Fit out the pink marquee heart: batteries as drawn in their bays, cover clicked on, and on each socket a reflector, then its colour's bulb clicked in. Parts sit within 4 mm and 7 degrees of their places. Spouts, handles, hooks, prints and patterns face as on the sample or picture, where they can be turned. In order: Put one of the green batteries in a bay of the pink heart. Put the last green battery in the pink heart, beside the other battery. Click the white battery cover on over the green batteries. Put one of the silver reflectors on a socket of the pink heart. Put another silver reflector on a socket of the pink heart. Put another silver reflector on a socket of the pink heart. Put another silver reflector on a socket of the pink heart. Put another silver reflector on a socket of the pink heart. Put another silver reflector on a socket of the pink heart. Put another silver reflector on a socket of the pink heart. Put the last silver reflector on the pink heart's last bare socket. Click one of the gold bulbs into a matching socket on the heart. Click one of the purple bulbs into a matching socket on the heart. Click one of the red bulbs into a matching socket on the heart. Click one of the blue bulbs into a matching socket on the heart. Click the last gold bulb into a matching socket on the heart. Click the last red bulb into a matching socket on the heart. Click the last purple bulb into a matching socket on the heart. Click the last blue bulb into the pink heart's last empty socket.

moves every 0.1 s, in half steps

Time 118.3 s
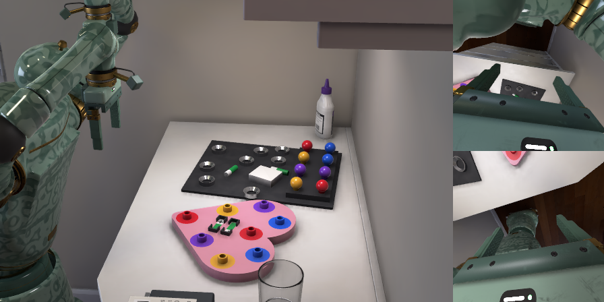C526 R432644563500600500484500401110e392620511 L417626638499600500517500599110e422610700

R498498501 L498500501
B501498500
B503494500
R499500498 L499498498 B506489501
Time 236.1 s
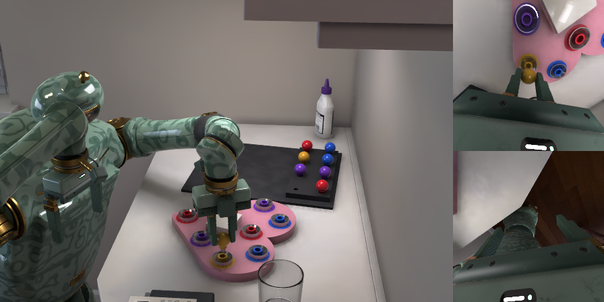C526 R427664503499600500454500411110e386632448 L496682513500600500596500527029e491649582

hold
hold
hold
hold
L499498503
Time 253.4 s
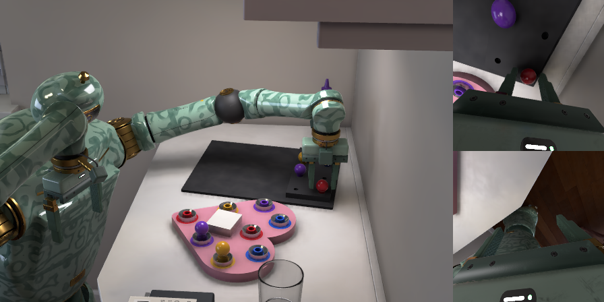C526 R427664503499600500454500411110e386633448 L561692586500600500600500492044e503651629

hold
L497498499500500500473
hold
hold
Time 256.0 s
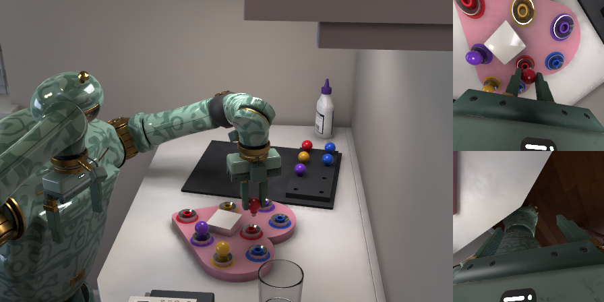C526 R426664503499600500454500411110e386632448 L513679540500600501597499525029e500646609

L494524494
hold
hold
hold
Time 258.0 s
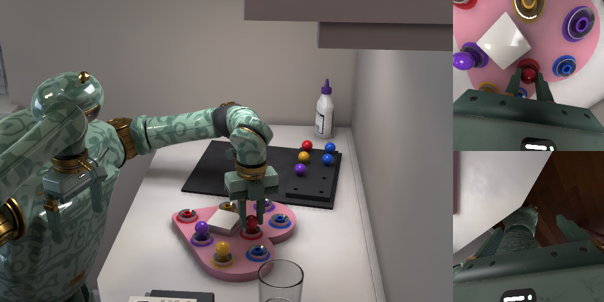C526 R427664503499600500454500411110e386633448 L513688540500600500596500527029e502653609

hold
hold
L498494501500500500512
hold
hold
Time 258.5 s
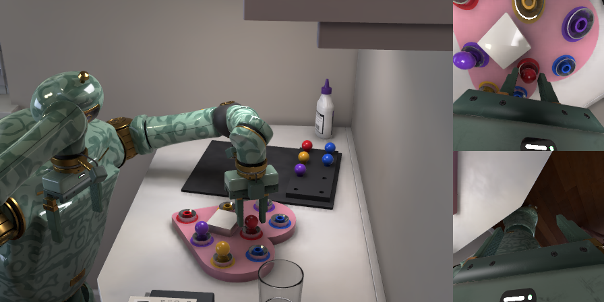C526 R427664503500600500454500411110e386632448 L513688540500600500596500527041e502653609

L500500500
L500490500
L498468501
L504446509
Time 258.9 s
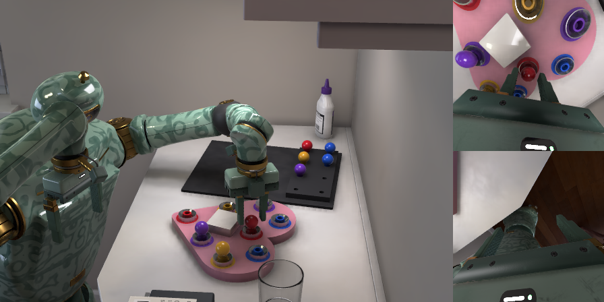C526 R427664503499600500454500411110e386632448 L513685540500600500596500527041e502651609

L514426525500502500500
L532434549500506500500
L547464577500508500500
L559492595500510500500
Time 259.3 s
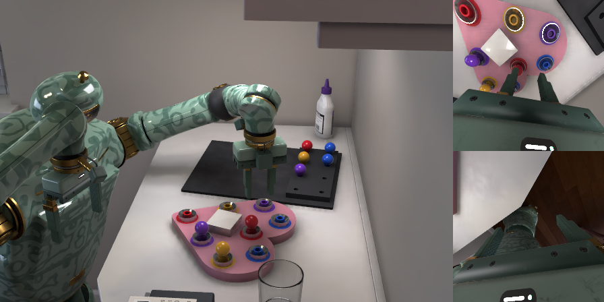C526 R426664503500600500454500411110e386632448 L519673549500600500597500523041e500642615

L564502599500510500500
L563500597501510502500
L562498596501510502500
L560498597500510500503
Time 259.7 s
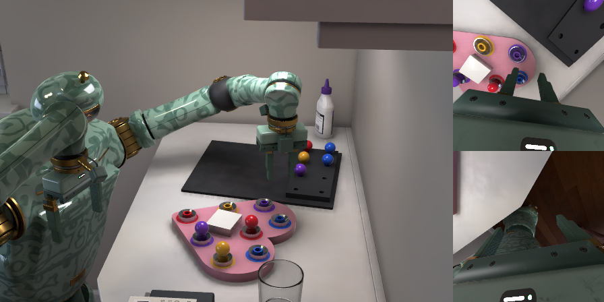C526 R427664503500600500454500411110e386632448 L533673569500600500599500516041e499642630

L561500598500510500500
L563498597502512499500
L563498597502512499500
L563498597502510499500
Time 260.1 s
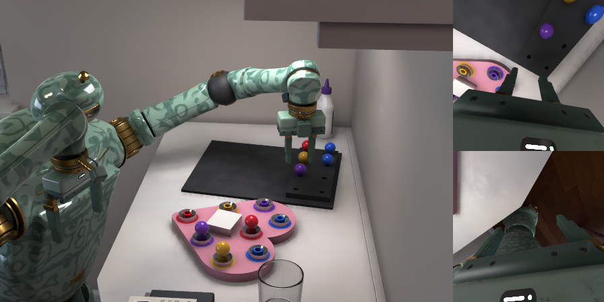C526 R427664503500600500454500411110e386632448 L547673589500600500600500507044e498642639

L562500596500510500500
L562498596500510500500
L565498596502510499500
L560504590502510499500
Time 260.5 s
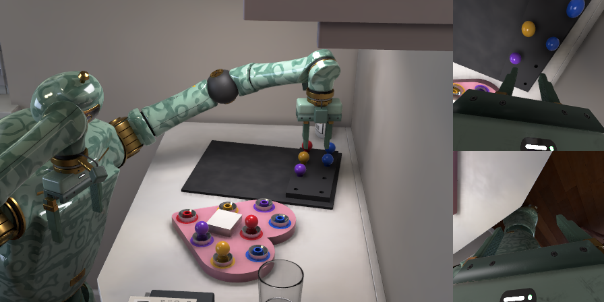C526 R427664503500600500454500411110e386632448 L559673607499600499600501501044e498641638

L552516576501510497500
L542526561501508497500
L524540537502506499500
L509544511502506499500
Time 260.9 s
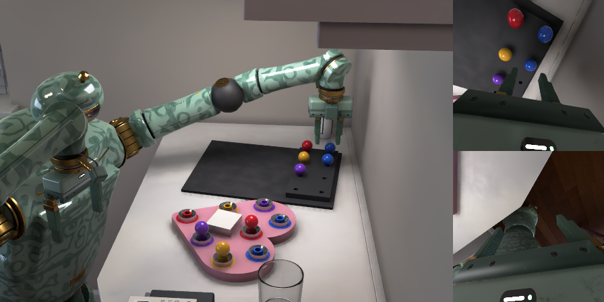C526 R427664503499600500454500411110e386632448 L569679623500600499600500494044e500645632

L501528502502504499500
hold
hold
L499498498
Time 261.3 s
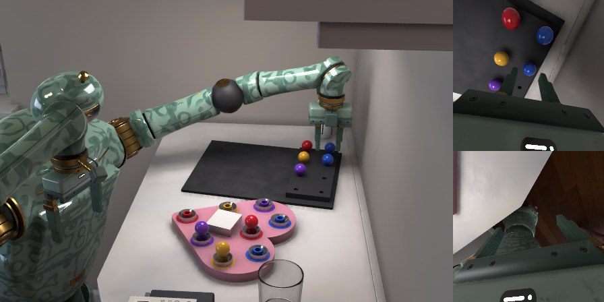C526 R427664503499600500454500411110e386632448 L570683623500600500600500492044e500647636

L499504498
L501526497
L503546498
L503546501
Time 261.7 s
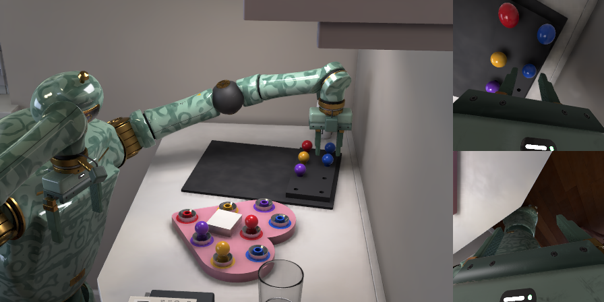C526 R427664503499600500454500411110e386632448 L570688622500600500600500492044e501649638

L500530500
L497512499
hold
hold
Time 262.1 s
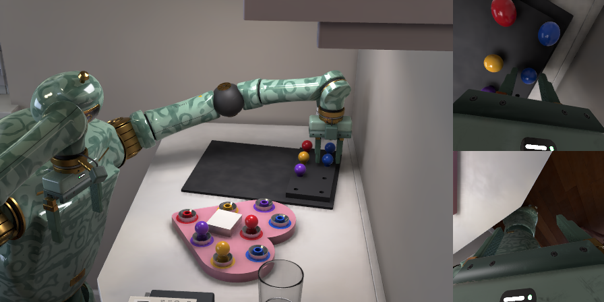C526 R427664503499600500454500411110e386632448 L570692622500600500600500492044e501651640

L500498500500500500473
hold
hold
hold
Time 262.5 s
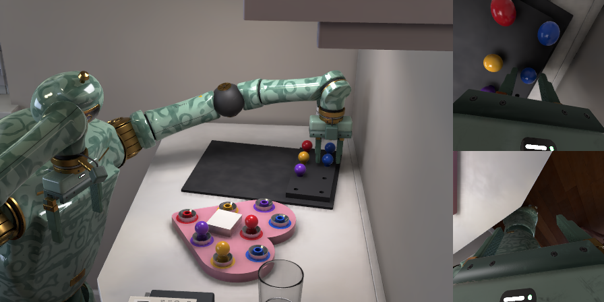C526 R427664503499600500454500411110e386632448 L570692622500600500600500492044e501651640

hold
hold
hold
hold
L498480501
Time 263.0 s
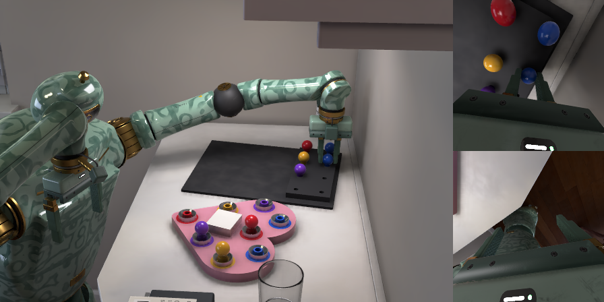C526 R427664503499600500454500411110e386632448 L570692622500600500600500492030e501651640

L497458495
L484440472500494500500
L470436443500488500500
L458450420500486500500
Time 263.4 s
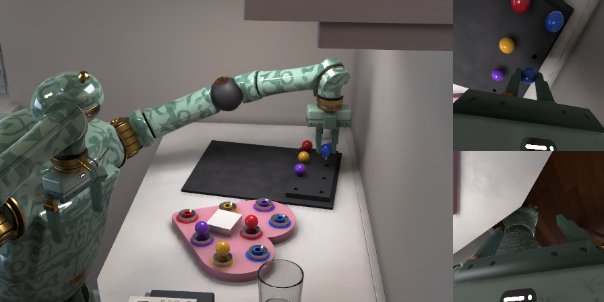C526 R427664503499600500454500411110e386632448 L566680614500600500600500498030e500646637

L450470408500486500500
L449484402498486501500
L446492399498486501500
L445496397500486500500
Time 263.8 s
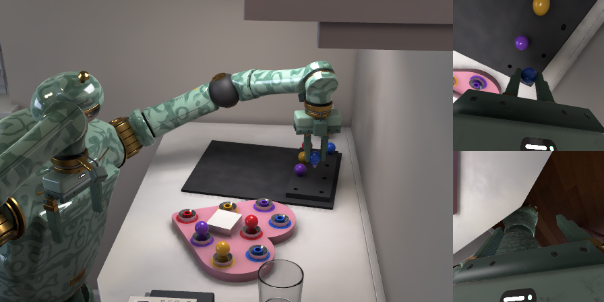C526 R427664503499600500454500411110e386632448 L555677594500600501600500508030e499643636

L446498399500486500500
L448500398498486501500
L449500399498486501500
L449498399497486499500
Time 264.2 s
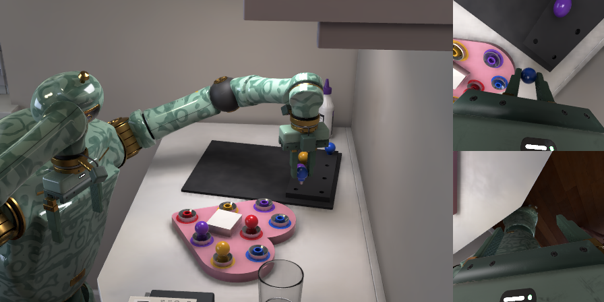C526 R427664503499600500454500411110e386632448 L544677573500600500598500518030e500643628

L446498399499486498500e505510442
L447498401500486500500
L449500399500486500500
L449496399499486498500
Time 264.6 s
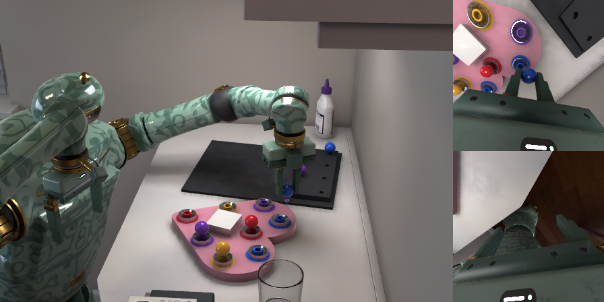C526 R427664503499600500454500411110e386633448 L533677551500600501596500529030e500644615

L446496399499486498500
L447498401497486499500
L449500399498486501500
L450500401499486498500
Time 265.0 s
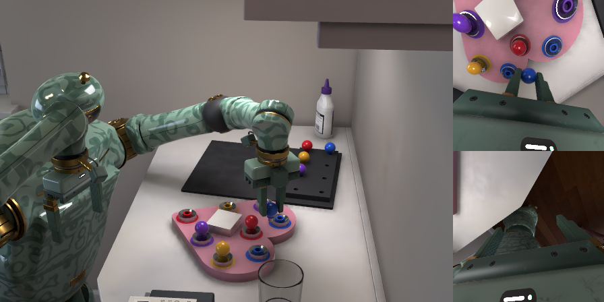C526 R427664503499600500454500411110e386633448 L522677530499600501592500539030e496644597

L452504407499486498500
L466518436
L484530468
L496524491
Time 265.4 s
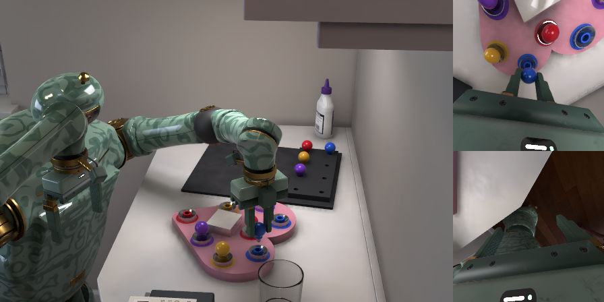C526 R427664503499600500454500411110e386633448 L516682519500600500590500543030e491646585

hold
hold
hold
L499510503
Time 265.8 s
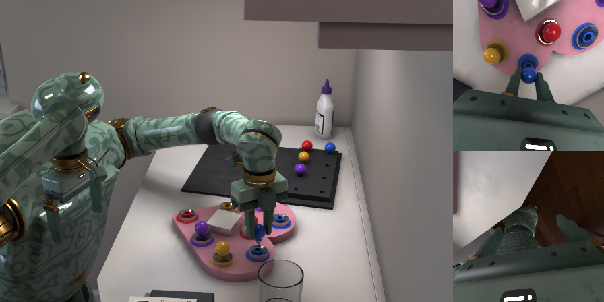C526 R427664503499600500454500411110e386633448 L516682519500600500590500543030e492647585

L498520501
L498526501
L498524501
L498518501
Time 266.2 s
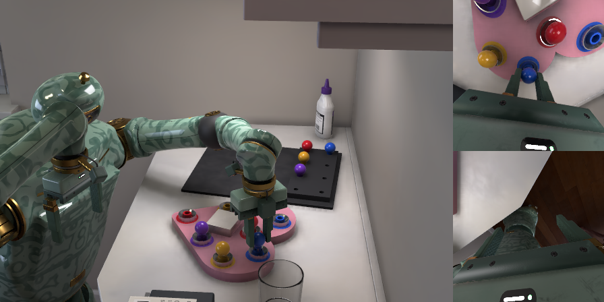C526 R427664503499600500454500411110e386633448 L516687519500600500590500543030e494650586

L500510500
L500504500
hold
hold
L499508503
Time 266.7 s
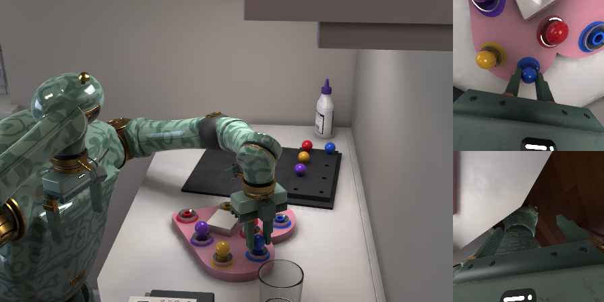C526 R427664503499600500454500411110e386633448 L516689519500600500590500543030e494651586

L498518504
L496528505
L496538505
L496540505
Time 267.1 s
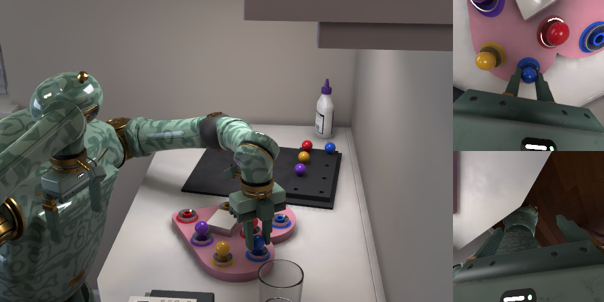C526 R426664503500600500454500411110e386633448 L515689519502600498590499543030e495652588

L496536505
L498524504
L499510503
L501500502
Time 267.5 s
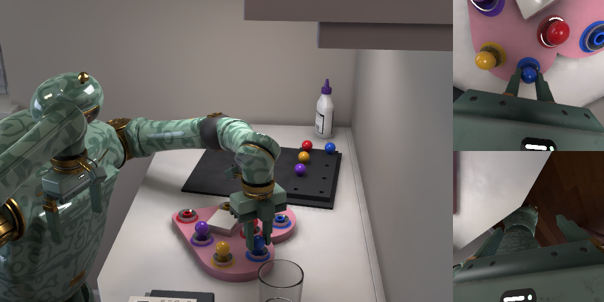C526 R426664503499600500454500411110e386633448 L516689519500600499590500543030e495652587

L501494502
L501492502
hold
hold
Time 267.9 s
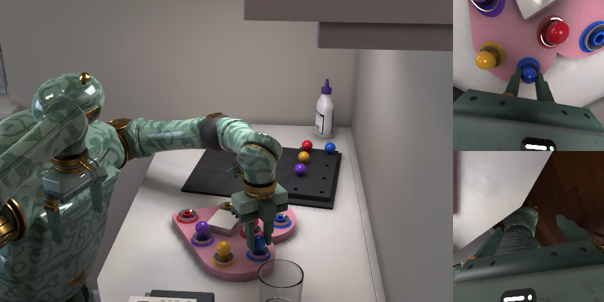C526 R427664503499600500454500411110e386633448 L516689519500600499590500543030e494651587

hold
hold
L498498501
L498500501
hold
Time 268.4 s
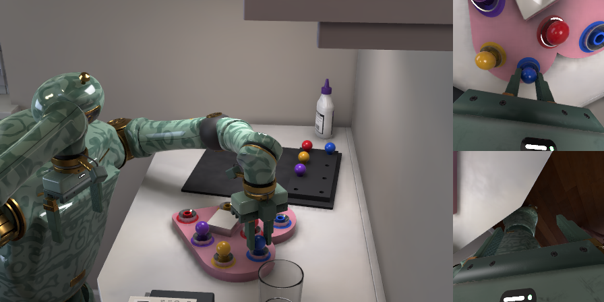C526 R427664503499600500454500411110e386633448 L516689519500600500590500543030e494651587

L498498501500500500512
hold
hold
hold
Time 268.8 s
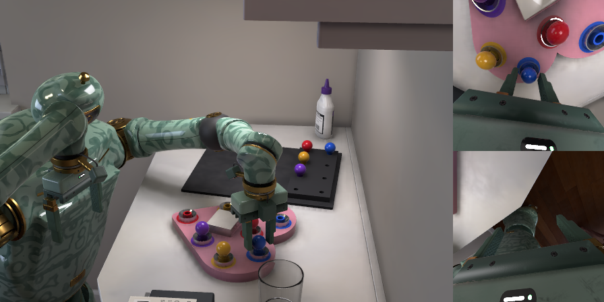C526 R427664503499600500454500411110e386633448 L516689519500600500590501543042e494651586

L498496501
L498480501
L499460506
L505442523500502500500
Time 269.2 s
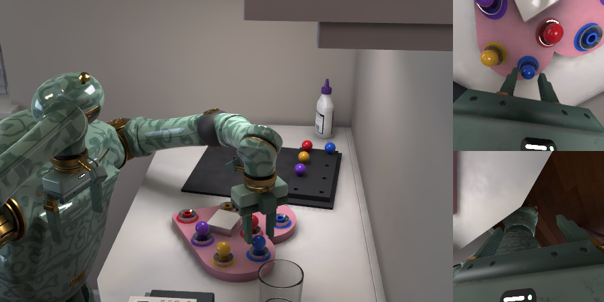C526 R427664503499600500454500411110e386633448 L516683519500600500590500543042e493648586

L513436546500504500500
L524456577500506500500
L531484599500508500500
L536500610501510502500
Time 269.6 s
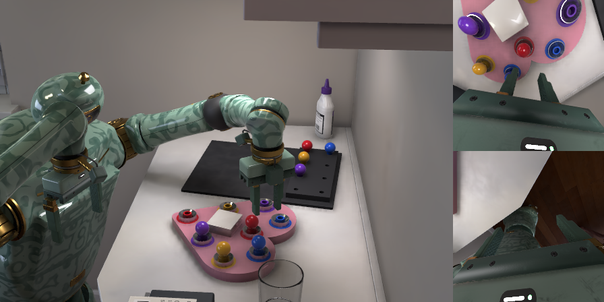C526 R427664503499600500454500411110e386633448 L522676536500600499592500539042e497643599

L534502611501510502500
L534500611501510502500
L534500611501510502503
L536500610501510502500
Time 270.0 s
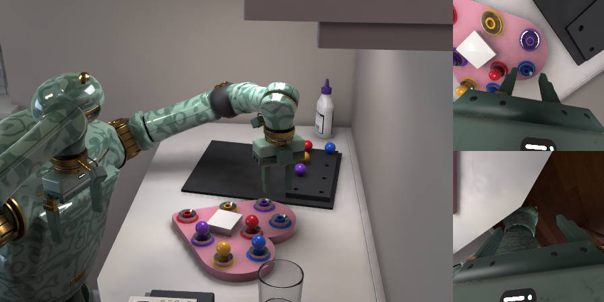C526 R427664503499600500454500411110e386633448 L530676559500600499595500532045e500643620

L536500610500508500500
L536500610502508499500
L533500610502510499500
L535500609501510502500
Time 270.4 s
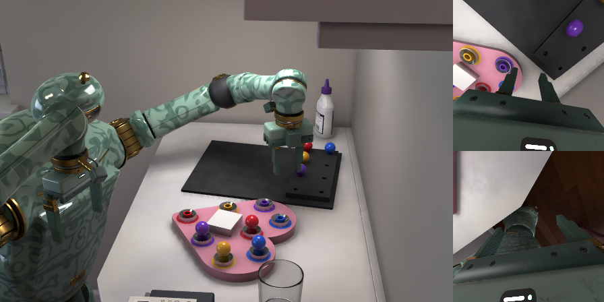C526 R427664503499600500454500411110e386633448 L538676582500600499597500525045e499644638

L535500609501510502500
L535500609501510502500
L535498609500508500500
L535498609500508500500
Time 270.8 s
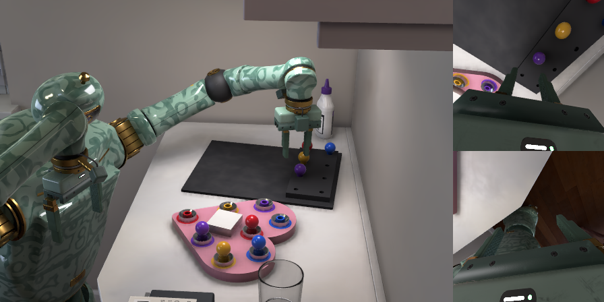C526 R427664503499600500454500411110e386633448 L546676605500600499598500519045e495645650

L535500609502510499500
L535506606502510499500
L531514596502508499500
L520528563500508500500
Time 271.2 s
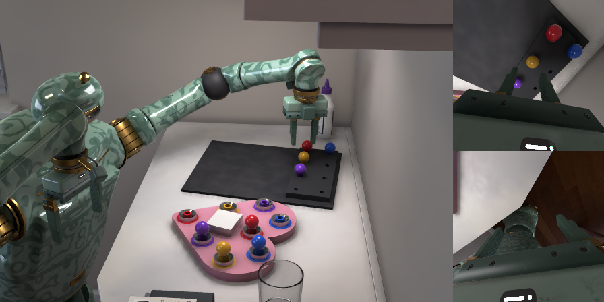C526 R427664503499600500454500411110e386633448 L553678626500600499599500512045e492646658

L507538526
L500528504502502499500
L499510498
hold
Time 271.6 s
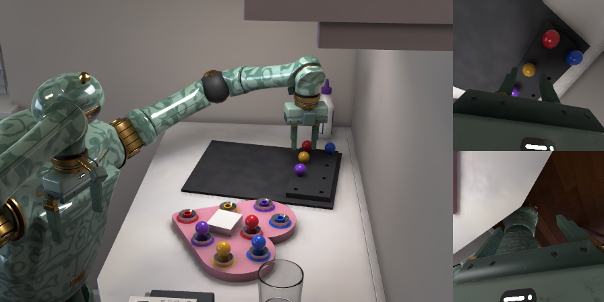C526 R427664503499600500454500411110e386633448 L554683627500600500599500510045e492649660

hold
L500522500
L502542499
L500542500
